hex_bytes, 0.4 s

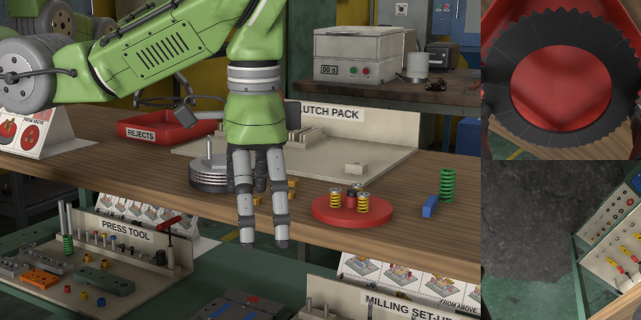R 13 261 672, 0 100 0, -10 0 100, 126, tips 18 -89 137, 18 89 137, -18 89 137, -18 -89 137. L -218 311 1674, 0 100 -1, -99 0 -15, 126, tips 19 78 143, 18 -78 143, -18 -79 143, -18 79 143. Base. Camera 1302, 0 28 96, 100 2 0

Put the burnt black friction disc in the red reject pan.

7FE7F98038008008000008008008008008008008008008008008008008068017FD8008008000158008008008007F3800800800800800800800800800800
